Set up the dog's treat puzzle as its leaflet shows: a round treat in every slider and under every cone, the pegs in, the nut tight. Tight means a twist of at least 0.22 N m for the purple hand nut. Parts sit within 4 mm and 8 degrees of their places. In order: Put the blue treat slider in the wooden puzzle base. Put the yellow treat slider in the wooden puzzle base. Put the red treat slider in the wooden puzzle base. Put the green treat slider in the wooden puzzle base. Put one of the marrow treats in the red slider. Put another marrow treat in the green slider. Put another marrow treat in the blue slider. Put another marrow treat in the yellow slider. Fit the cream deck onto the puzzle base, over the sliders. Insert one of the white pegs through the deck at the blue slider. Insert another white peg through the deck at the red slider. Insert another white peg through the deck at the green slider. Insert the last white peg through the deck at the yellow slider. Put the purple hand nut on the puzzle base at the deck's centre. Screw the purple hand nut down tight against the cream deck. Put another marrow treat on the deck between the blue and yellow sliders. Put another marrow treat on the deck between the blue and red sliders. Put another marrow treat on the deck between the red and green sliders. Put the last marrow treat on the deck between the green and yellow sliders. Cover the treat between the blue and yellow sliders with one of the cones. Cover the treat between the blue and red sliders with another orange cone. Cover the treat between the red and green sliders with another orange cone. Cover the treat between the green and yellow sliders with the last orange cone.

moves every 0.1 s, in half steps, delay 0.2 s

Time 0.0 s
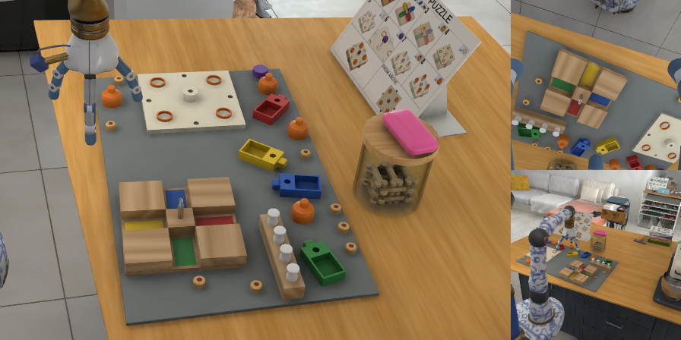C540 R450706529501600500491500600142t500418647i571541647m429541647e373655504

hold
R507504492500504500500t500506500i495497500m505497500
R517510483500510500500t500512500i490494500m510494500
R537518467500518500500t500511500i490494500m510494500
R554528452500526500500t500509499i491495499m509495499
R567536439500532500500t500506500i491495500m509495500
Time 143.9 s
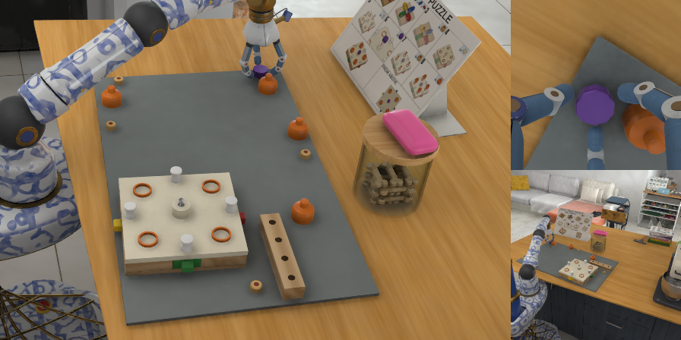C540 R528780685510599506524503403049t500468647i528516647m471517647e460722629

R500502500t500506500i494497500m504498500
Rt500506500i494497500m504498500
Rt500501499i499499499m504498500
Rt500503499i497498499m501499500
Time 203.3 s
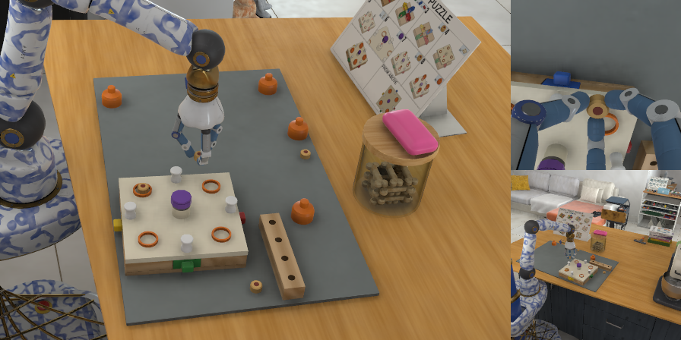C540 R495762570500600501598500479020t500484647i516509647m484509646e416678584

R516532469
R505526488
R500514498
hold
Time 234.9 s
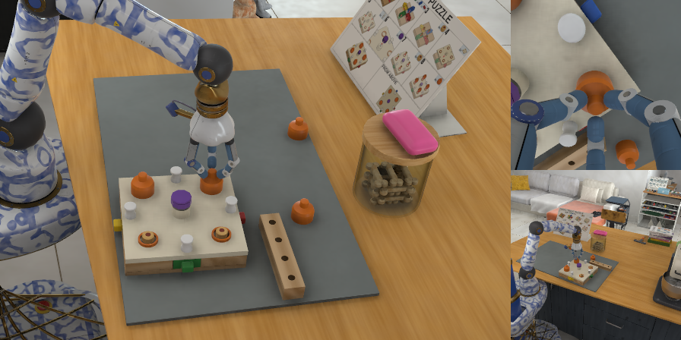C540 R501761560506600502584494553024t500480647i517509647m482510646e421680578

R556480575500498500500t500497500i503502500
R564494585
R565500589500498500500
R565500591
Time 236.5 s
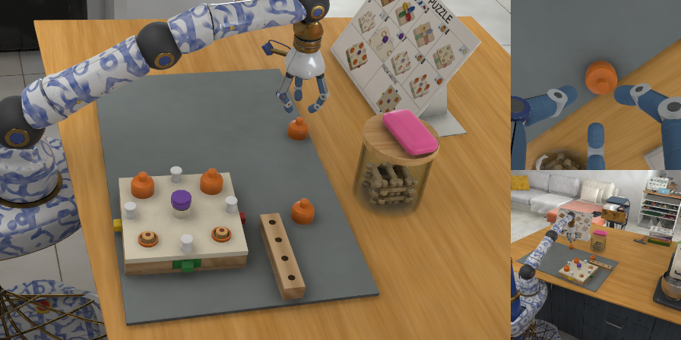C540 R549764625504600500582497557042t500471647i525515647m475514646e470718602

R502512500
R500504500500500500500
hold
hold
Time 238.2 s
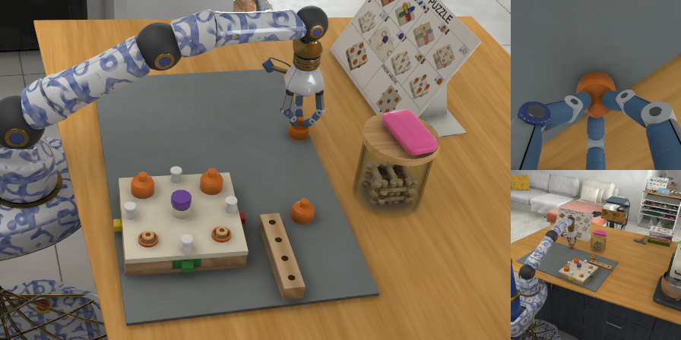C540 R550775626504600500582496557015t500485647i514508648m486508647e470719601

Rt500511496i488493494m508496495
Ri487493494m508495495
Ri488492494m509495495
R500496500t500508497i490492495
R500482498t500507497i491493495m507496496
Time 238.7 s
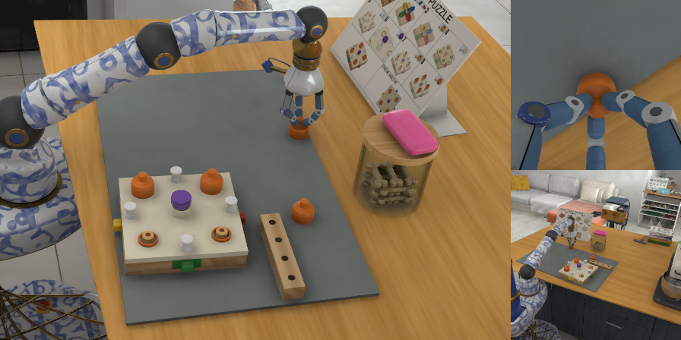C540 R550775626504600500582496557013t500488647i513508647m487508646e470718601

R498464496t500506497i492493496m506496497
R493440483i492494496m506497497
R486422467m505497497
R476424442i493494496
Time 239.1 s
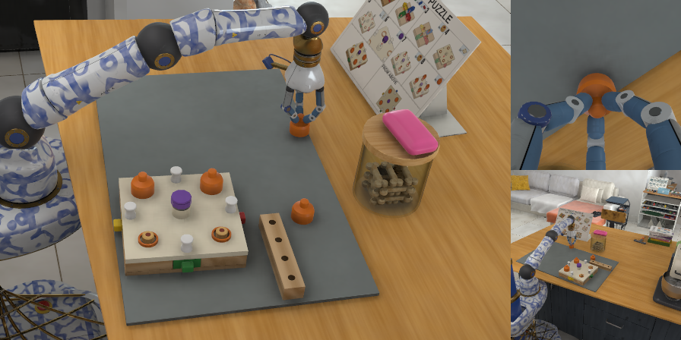C540 R550771626504600500582496557013t500487647i513508647m487507646e470718601

R468438421i492494496m506497497
R459456407t500505498i493494497m505497498
R457472400i492494496
R458484396t500506497m506497497
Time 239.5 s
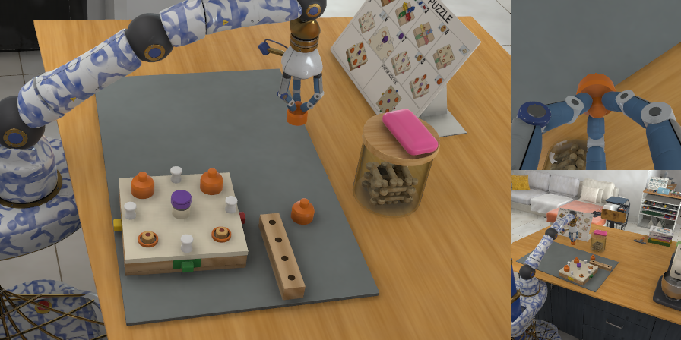C540 R545756614505600500582496557013t500487647i513508647m487508646e465709595

R458492394t500507497i491493495m507496497
R456496394
R456498396
R458498396
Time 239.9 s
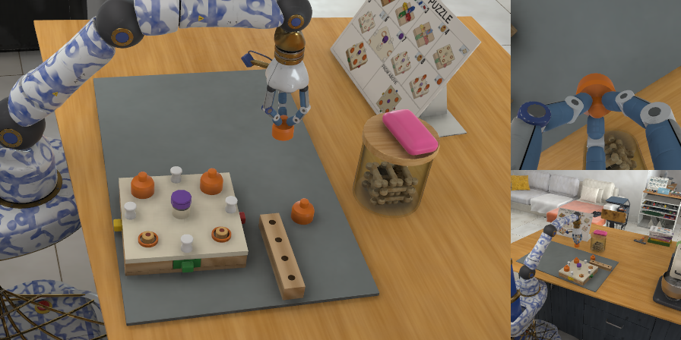C540 R536752592505600501582496557013t500487647i513508648m487508646e452695584

R458498396
R458500396
R458500396
R458498394t500506498i493494496m506498497
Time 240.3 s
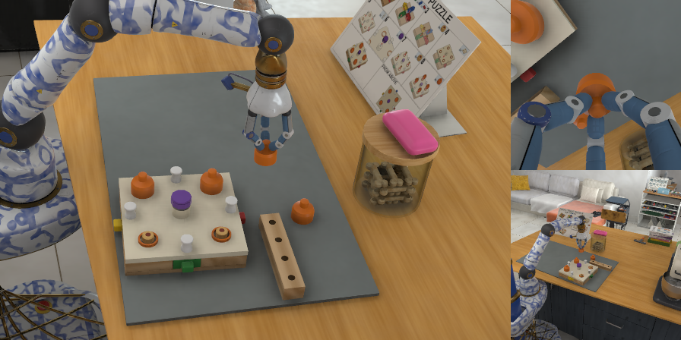C540 R526752570505600500582496557013t500487647i513508648m487507646e442689576

R458498396t500505498m505498497
R458500398m505498498
R458504396
R461514407
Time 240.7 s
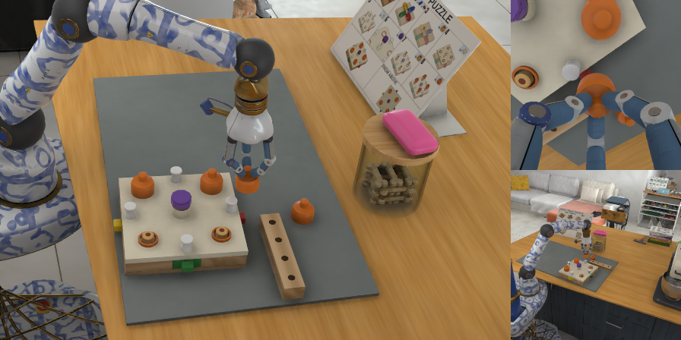C540 R517752547504600500582496557013t500487647i513508648m487508646e436687570

R468528425
R481540454
R493544481
R498536496
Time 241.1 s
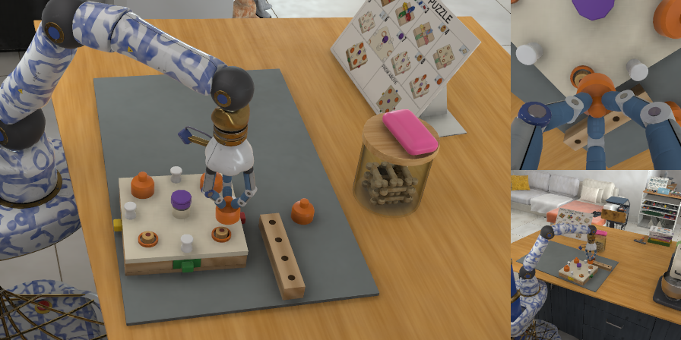C540 R508755528504600500582496557013t500487647i513508648m487508647e434687564

R500522500
R500510500
R500502500500500498500
R500500500
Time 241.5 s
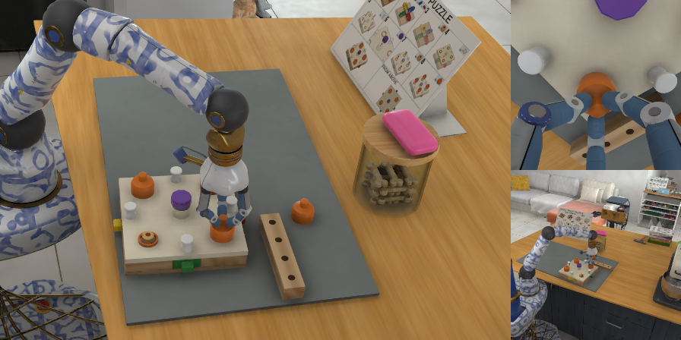C540 R507763525504600500582497557013t500487647i513508648m487508647e434687563

hold
Rt500504498i495496497m504498498
R500500502498502500500t500501499i498499499m501499499
Rt500499500i501500500m499500500
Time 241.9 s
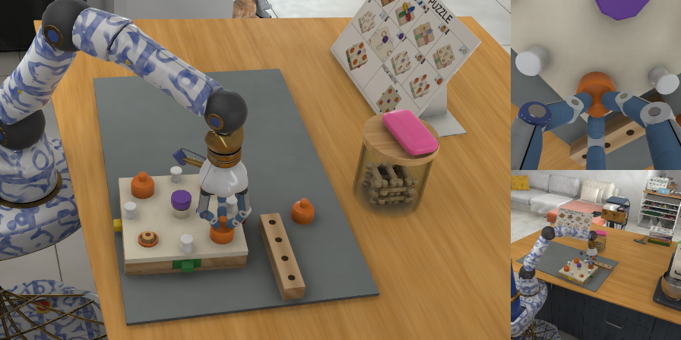C540 R508763525505600500582496557013t500487647i513508648m487508647e434687563

Rt500499500i501501500m499501500
Rt500498500i502501500m498501500
Rt500498500i502501500m498502500
R500498500t500494500i504502500m495503500
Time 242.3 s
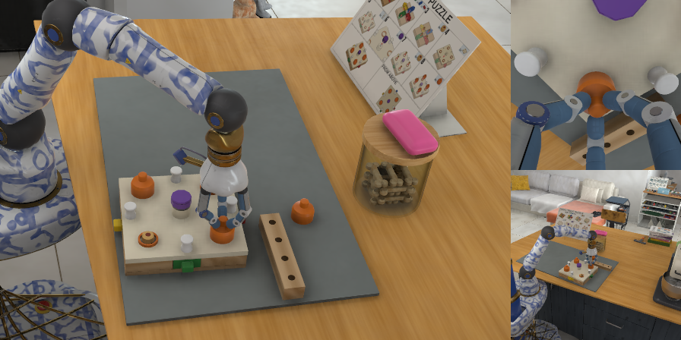C540 R508763525505600499582497557016t500485647i514509648m485508647e434687564

R500486500t500489499i508504499m491505499
R504470502t500488499i510505499m490506500
R523460516i507504499m494504500
R546462532500498502500
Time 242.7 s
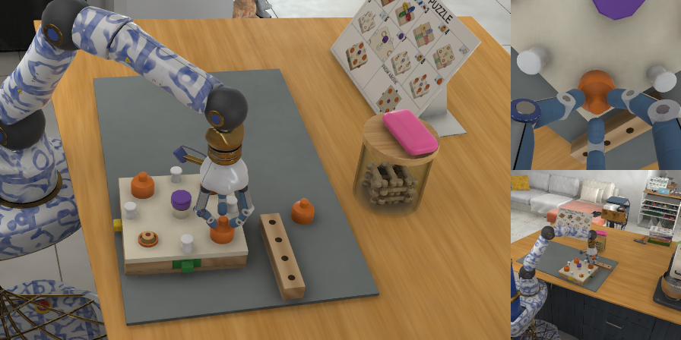C540 R508761526505600499582497557031t500477647i520512647m479512646e434687564

R567476547
R580492556500498502500
R585500563500498502500
R585504563500498502500
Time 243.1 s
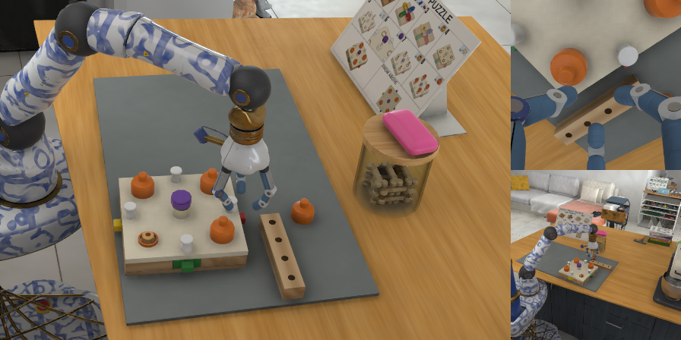C540 R518754533504600499582498557042t500471646i525515647m475515647e439690564

R586506561
R584514559500498500500
R576530552500498500500
R565544545500498500500
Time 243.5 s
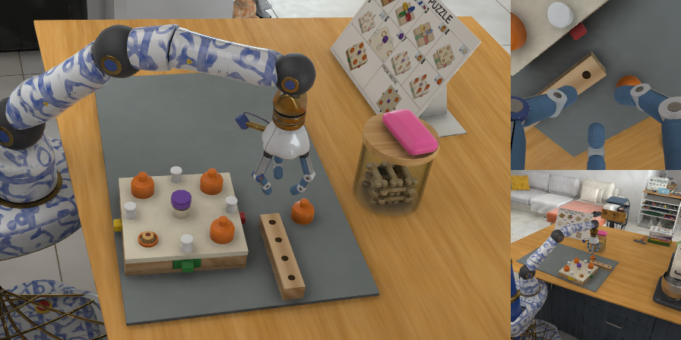C540 R537755546502600499581499559042t500471646i525515647m475515647e455701566

R546550532500498500500
R527550518
R512538507
R504526502
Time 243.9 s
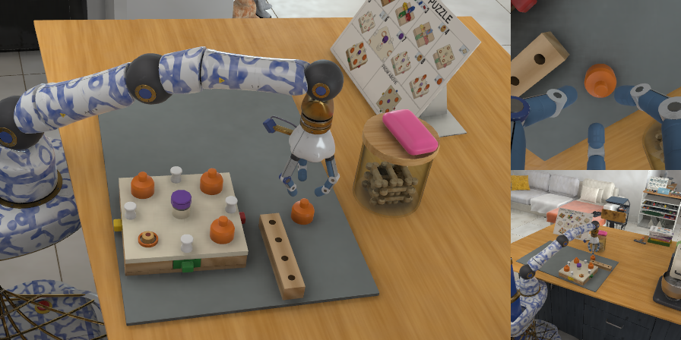C540 R549764554501600499580500560042t500471646i525515647m475515647e469717569

R502512500
R500502500500500500500
hold
hold
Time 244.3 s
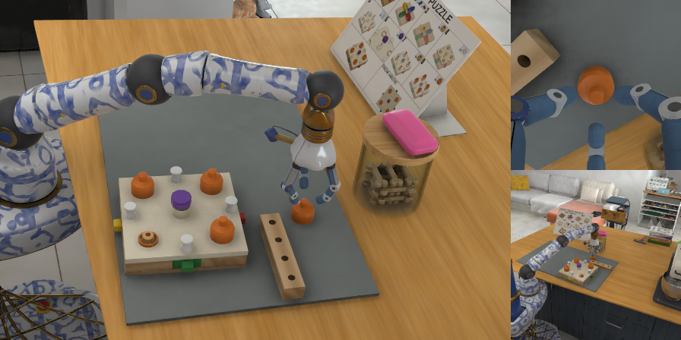C540 R550769555501600499580500560042t500471646i525515647m475515647e470718570

R500508500t500502500i498499500m502498500
R500516500500498500500t500505500i496497500m504497500
R500520500m504497500
R500520500t500504500i496497500m504497500
R500516500t500504500i496498500m504497500
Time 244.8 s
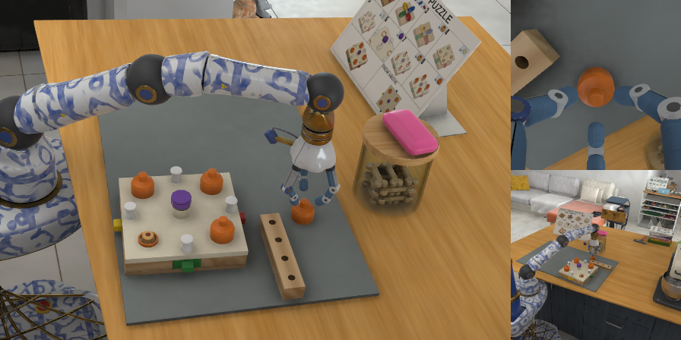C540 R550771555501600499580500560039t500473646i523514647m477514647e470717570

R500510500t500504500i496498500m505498500
R500504500t500504500i496498500m505498500
Rt500504500i496498500m505498500
Rt500504500i496498500m505497500
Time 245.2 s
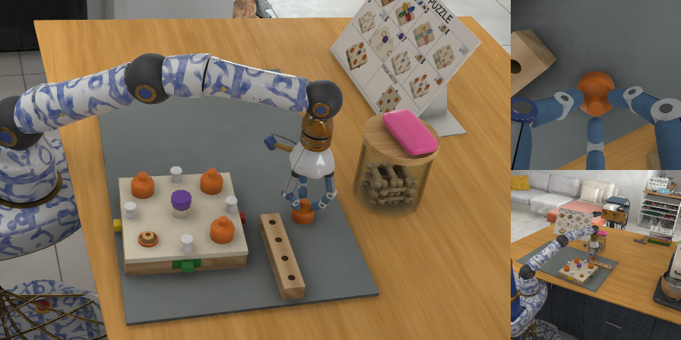C540 R550774555501600499580500561027t500478646i519511647m481510647e469717570

Rt500504500i496498500m505497500
Rt500504500i496497500m505497500
Rt500505500i495497500m505497500
Rt500502499i497498498m503498498
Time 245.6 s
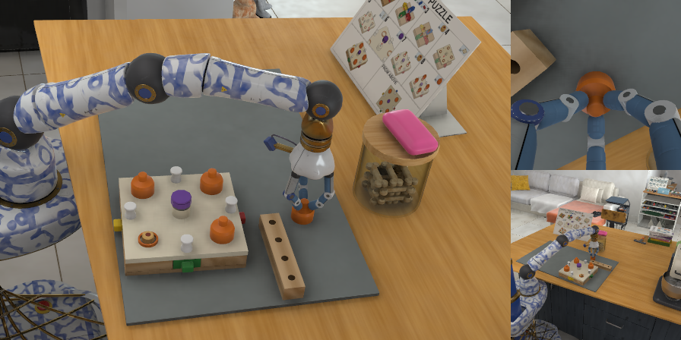C540 R550775555501600499580500561017t500483646i514508647m487508647e469717570

Rt500505497i492496495m509495494
Rt500509495i487493492m514492491
Ri488494494m512493493
R498496500t500506497i492496496m508495495
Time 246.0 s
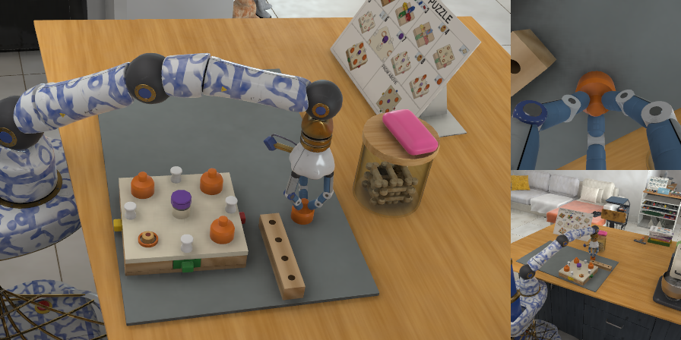C540 R550775555501600499580500561014t500484647i513507647m489507647e469717570

R498484500t500505498i493496497m507495496
R498466498i494497497m506496497
R490442493t500504498
R477426488i495497497m506496497
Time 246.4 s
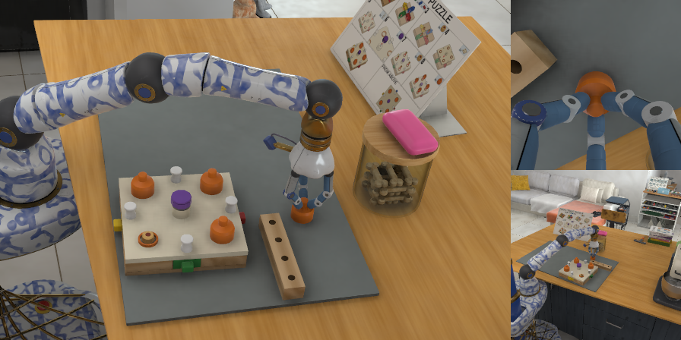C540 R550773555501600499580500561013t500485646i513507646m489507646e469717570

R455420481m505496497
R438426471
R423438464
R415454459t500505498m506496497
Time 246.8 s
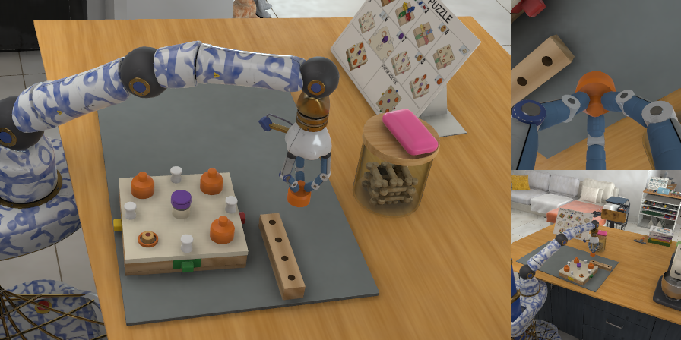C540 R545759553501600499580500561013t500484646i513507646m489507647e465711569

R409470457i494497497e415432485
R405480455m507496496
R405486455
R405492455
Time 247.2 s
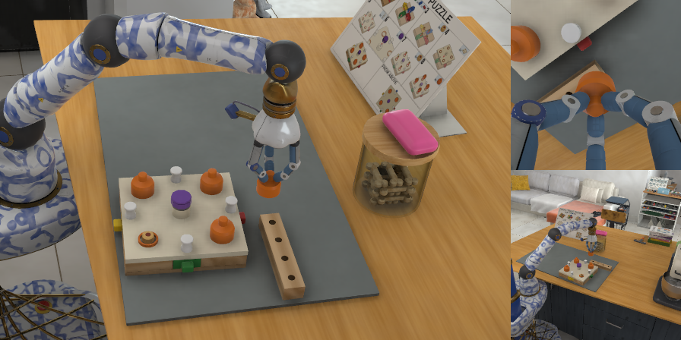C540 R527749544501600499580500560013t500484646i513507646m488507647e448695567

R403496453m506496497
R403498453
R405500455
R405502455
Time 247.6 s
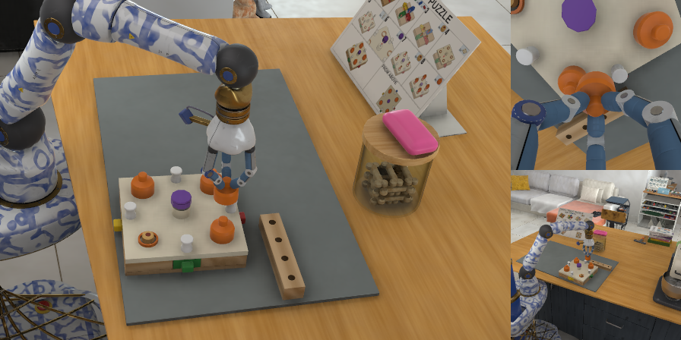C540 R506747534502600499580499560013t500484646i513507646m489507646e430685568

R405508455
R411518457
R428536464
R450552476
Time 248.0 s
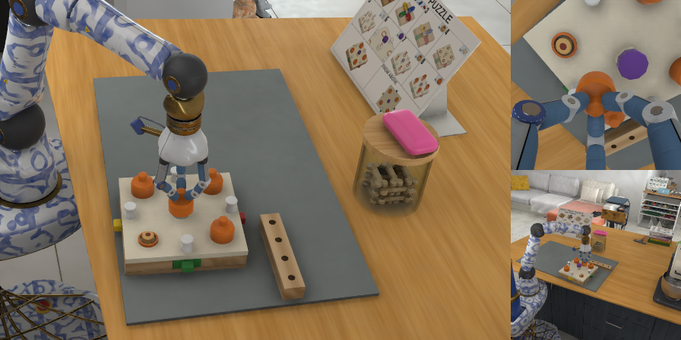C540 R485748525501600499580499561013t500484646i513507646m489507647e417680571

R475554486
R490544495
R498532500
R500520500i495497498m505496497
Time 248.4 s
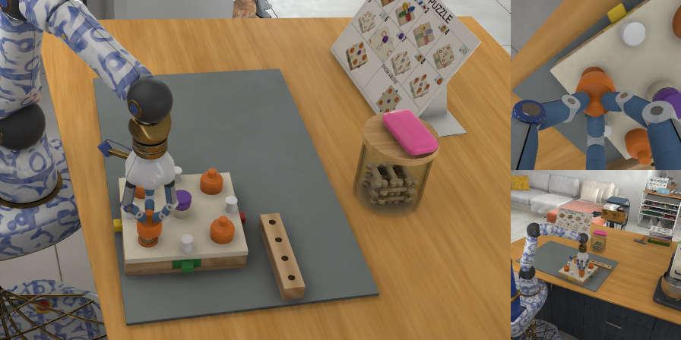C540 R474758519501600499580500561013t500484646i513507646m489507647e413679572

R500510500t500504498i497498498m504497498
hold
hold
hold
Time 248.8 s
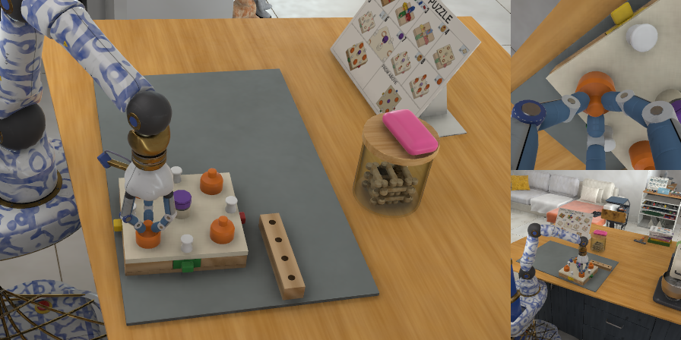C540 R473763519500600499580500561013t500484646i513507646m489507647e414679571

R500500500498500500500t500502499i498499499m502498499
R502502502496500502500t500500501i500500501m500499500
Rt500499500i501500500m499500500
Rt500498500i501501500m498501500
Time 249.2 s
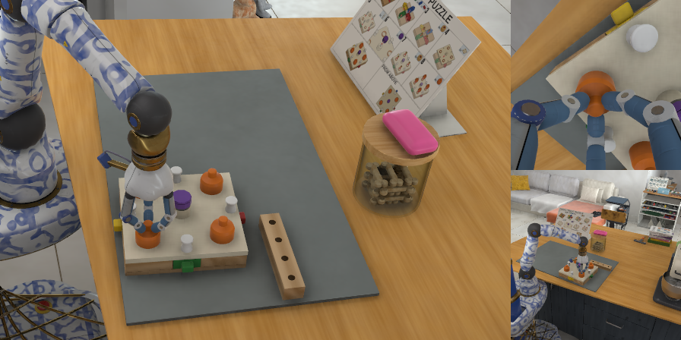C540 R473763519501600498580501560014t500484646i513507646m488507647e414679572

Rt500498499i502501499
R500498500t500497500i503502500m497502500
R500486500t500492500i508504500m491505500
R498470498t500487500i512507500m487508499
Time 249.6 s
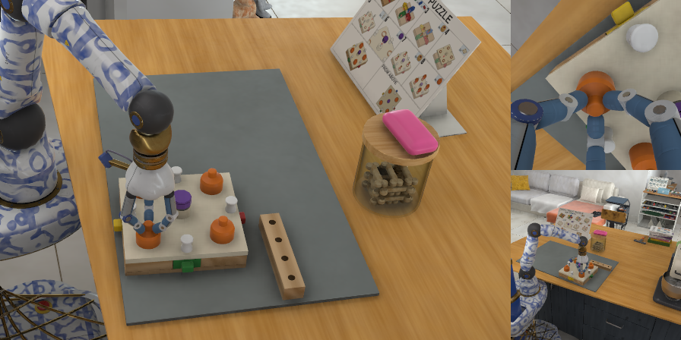C540 R474763519500600497580502560018t500482646i515508646m486508647e414679572

R492448495t500483500i515509500m484509500
R487432487t500482500i516510500m483510500
R472428470502500500500t500488500
R455438454
